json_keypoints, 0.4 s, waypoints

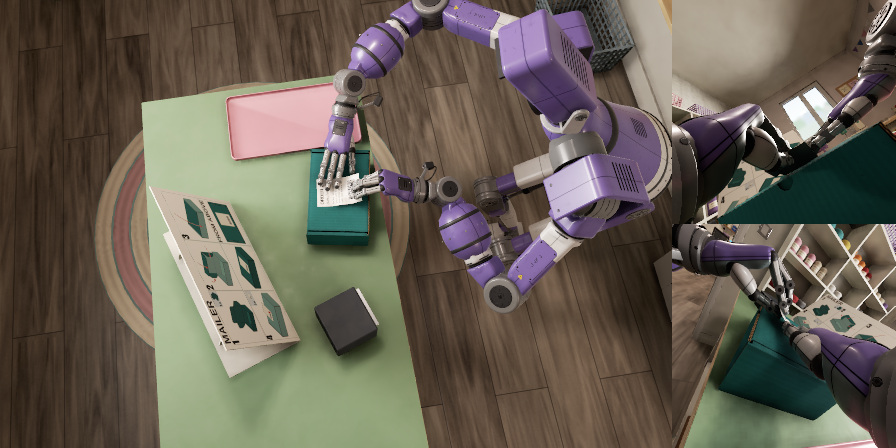R 610 -84 830, 14 34 -93, 36 86 36, 29, tips 56 104 74, 27 144 96, 4 152 104, -17 145 97. L 580 14 902, 90 -11 -41, -41 5 -91, 0, tips 15 -41 125, 21 -52 126, 5 -53 125, -12 -48 121. Base. Camera 706 690 2435, -4 -36 -93, -99 15 -2
{"right": {"points": [593.0, -124.8, 941.7, 600.8, -105.5, 821.0, 618.3, -63.1, 839.0], "thumb": [55.7, 103.6, 74.2], "index": [26.9, 144.1, 96.4], "middle": [4.5, 151.8, 104.4], "ring": [-17.2, 144.7, 97.0]}, "left": {"points": [471.6, 27.0, 951.4, 576.2, 14.2, 892.9, 584.3, 13.2, 911.2], "thumb": [15.2, -40.6, 124.7], "index": [20.9, -51.7, 126.1], "middle": [4.6, -53.1, 124.6], "ring": [-12.0, -48.4, 121.0]}, "base": [0.0, 0.0, 0.000]}

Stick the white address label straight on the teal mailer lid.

{"right": {"points": [592.7, -122.4, 925.1, 600.5, -103.1, 804.4, 617.6, -61.3, 822.0], "thumb": [55.7, 103.6, 74.3], "index": [26.9, 143.8, 96.7], "middle": [4.5, 153.8, 101.4], "ring": [-18.1, 145.2, 96.3]}, "left": {"points": [471.7, 26.7, 951.9, 576.2, 13.9, 893.5, 584.3, 12.9, 911.7], "thumb": [16.1, -48.9, 121.8], "index": [20.5, -47.0, 124.8], "middle": [3.8, -51.6, 123.6]}, "base": [0.1, -0.2, 0.000]}
